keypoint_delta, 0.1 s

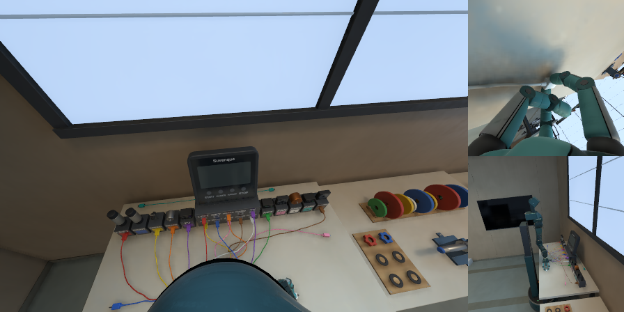R 227 838 40, 61 79 7, 78 -62 8, 25, tips 0 30 107, 14 8 150, -14 8 150. Base. Head -8 45. Camera 849, 0 71 70, 100 0 0

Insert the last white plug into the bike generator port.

R500500500512491501488509499t500500499i481488487m521488486 B500500500
